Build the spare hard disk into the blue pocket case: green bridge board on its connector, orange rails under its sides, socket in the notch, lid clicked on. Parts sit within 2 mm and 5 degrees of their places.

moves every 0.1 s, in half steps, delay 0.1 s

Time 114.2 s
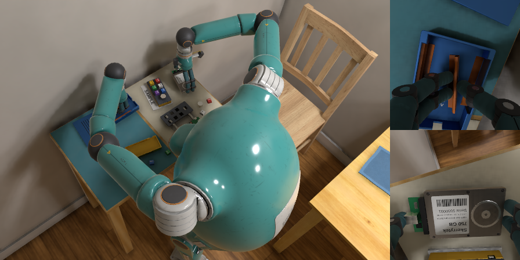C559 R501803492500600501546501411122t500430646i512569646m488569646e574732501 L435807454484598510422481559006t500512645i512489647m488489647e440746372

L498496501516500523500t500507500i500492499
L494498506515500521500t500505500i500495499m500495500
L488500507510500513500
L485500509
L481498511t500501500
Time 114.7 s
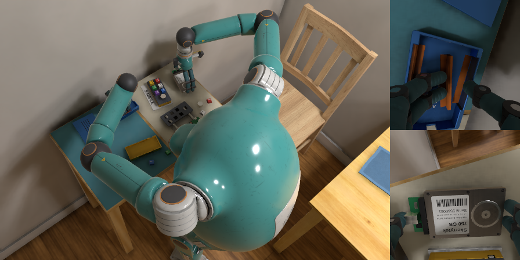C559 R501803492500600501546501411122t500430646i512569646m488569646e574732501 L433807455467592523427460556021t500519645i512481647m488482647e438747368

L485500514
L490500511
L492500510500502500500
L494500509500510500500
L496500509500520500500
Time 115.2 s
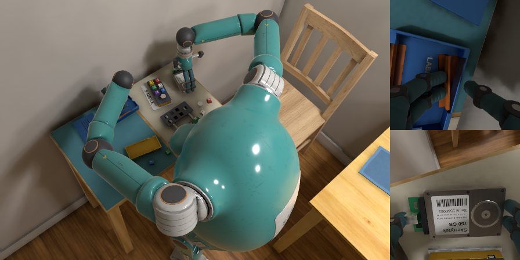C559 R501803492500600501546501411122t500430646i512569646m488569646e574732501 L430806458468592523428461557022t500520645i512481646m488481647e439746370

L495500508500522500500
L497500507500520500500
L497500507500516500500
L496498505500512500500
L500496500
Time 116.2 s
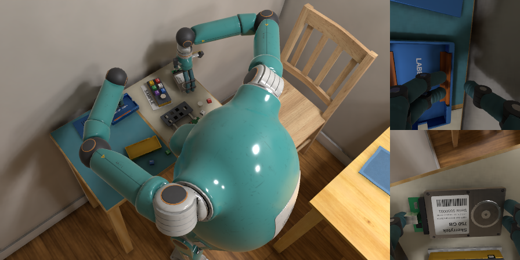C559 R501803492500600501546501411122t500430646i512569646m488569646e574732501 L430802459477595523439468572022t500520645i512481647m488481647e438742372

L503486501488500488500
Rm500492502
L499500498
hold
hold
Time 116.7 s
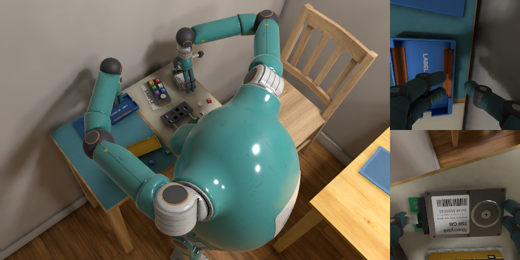C559 R501803492500600501546501411122t500430646i512569646m488569646e574732501 L430800459484597517437477574022t500520645i512481647m488481647e440740374

L500500500
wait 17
Ri500492502
hold
R497490499500502500500 L503494493
R493478497500506500500 L507484481501500502500
R480460486500514500500 L511468460505500504500
R462446476500524500500 L516456439509500506500
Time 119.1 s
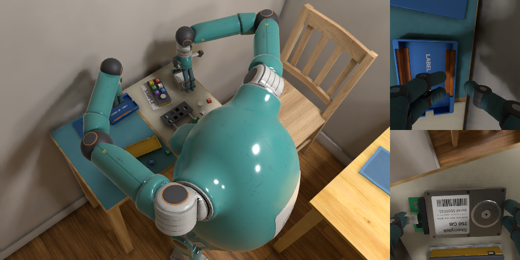C559 R500800491500600501543501410122t500430646i512569646m488569646e572731502 L431797457483597518437475574022t500520645i512481647m488481647e435739369

R445444468500532500500 L515450421512500512500
R434456461500540500500 L507452407518500517500
R426464456500544500500 L500458400521500520500e452506386
R418470449498548501500 L488458392528500523500
R398478440498560501500 L465456385535500530500
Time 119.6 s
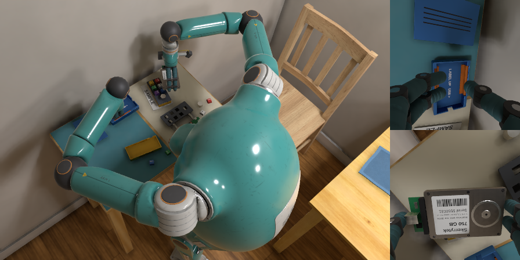C559 R483787481500600501509501400122t500430646i512569646m488569646e552736501 L433785433469589533442454568022t500520645i512481647m488481647e421740340

R386492431499568498500 L448460391536500532500
R379506428499570498500 L438464421529500525500
R383522431500568500500 L441470454519500516500
R392538437499566503500 L456478482511502510500
R407550447499558503500 L475488497505500504500
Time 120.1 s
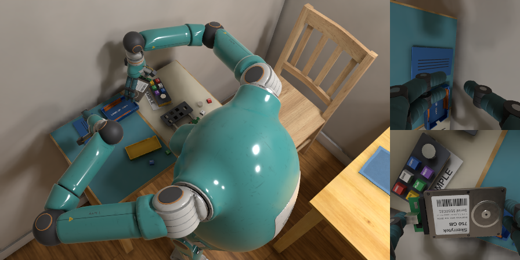C559 R452789462501600500449500414122t500430646i512569646m488569646e518744488 L418774412452568555455427552022t500520645i512481647m488481647e419738310

R431558460500544500500 L488494503
R456556473501530502500m500493502
R478544487499518503500 L500500500
R492528495
R498512501
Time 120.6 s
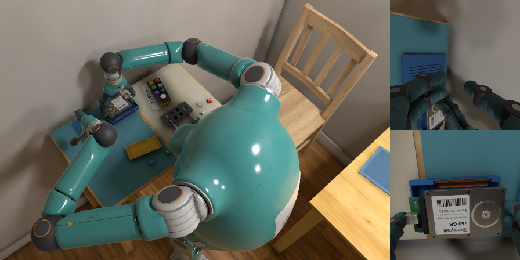C559 R438802454500600500425500434122t500431646i512569646m488569646e509750478 L416773412451567555456426551022t500520645i512481647m488481647e419737309

R500502500501500502500
hold
R500500500500500500500
hold
hold
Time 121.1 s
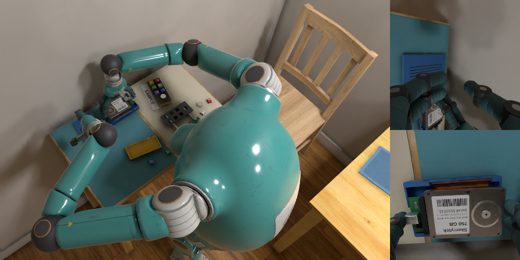C559 R438803454500600500424500434122t500431646i512569646m488569646e509750478 L416773412451567555456426551022t500520645i512481647m488481647e419738309

R504502500498498504500
R507504500497496507500
R507504503498498504500
hold
hold
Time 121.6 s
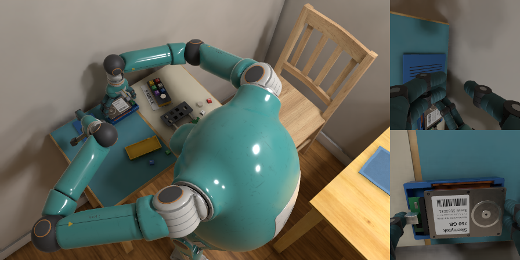C559 R439804454497600498426496433122t500431646i512569646m488569646e511751479 L416773412451567555456426551022t500520645i512481647m488481647e419738309

hold
R501500497
R501502497498498501500
R502504499497498502500
R501504502496500505500
R501506502494500506500
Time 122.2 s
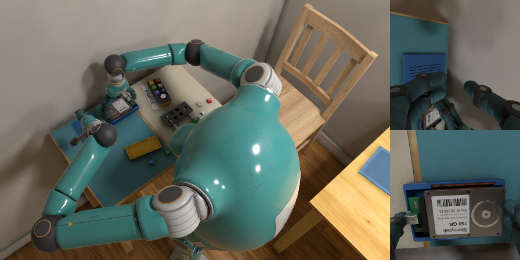C559 R439804454496600496426495433122t500431646i512569646m488569646e513752480 L416773412451567555456426551022t500520645i512481647m488481647e419738309

R501508502494500506500
R501508502496500505500
R501504502498500504500
R501502502
R500500500498500501500
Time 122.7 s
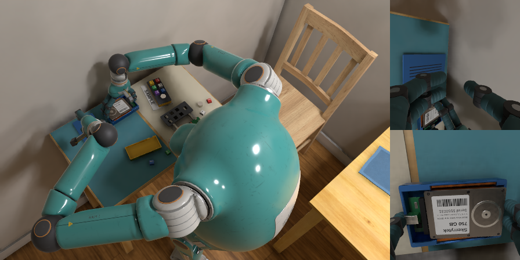C559 R439806454491599493427489433122t500431646i512569646m488569646e515754481 L416773412451567555456426551022t500520645i512481647m488481647e419738309

hold
hold
hold
R502500499t500505501i500496501m500496501
Rt500499500i500500501m500500501
Rt500499500i500502500m500502500
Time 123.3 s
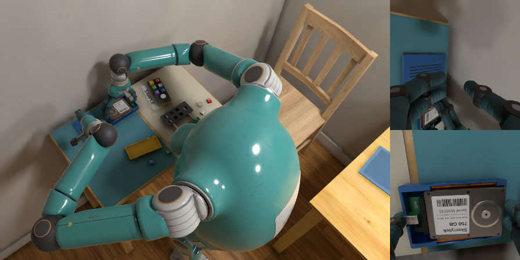C559 R439806454491599492427488433123t500430646i512570646m488570646e516754481 L416773412451567555456426551022t500520645i512481647m488481647e419738309

Rt500498500i500503500m500503500
Rt500496500i500505500m500505500
Rm500503500
Ri500501500
Rt500499499
R500498500
R500494500
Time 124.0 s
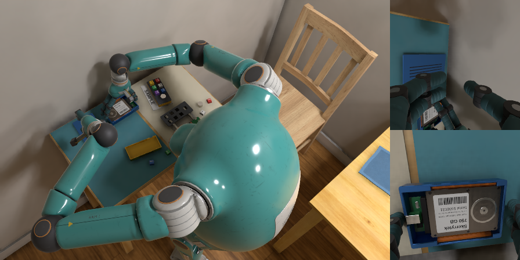C559 R439806454491599492427488433126t500425646i512574646m488574646e516754481 L416773412451567555456426551022t500520645i512481647m488481647e419738309

R498488501502500499500
R497482499506500494500
R498478497508500490500
R498476497508500490500
R499482498506500491500
